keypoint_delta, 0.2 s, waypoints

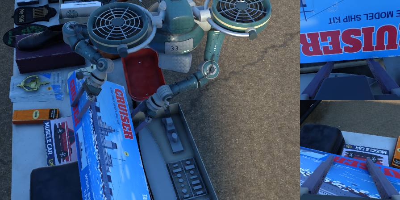R -329 1441 1106, -56 70 -45, -41 23 88, 80. L -103 1614 1155, -63 76 -17, -23 3 97, 80. Camera 1737, -1 78 63, 100 2 0

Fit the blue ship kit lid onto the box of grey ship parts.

R536495511491484494484483491 L501498501492493500491492500
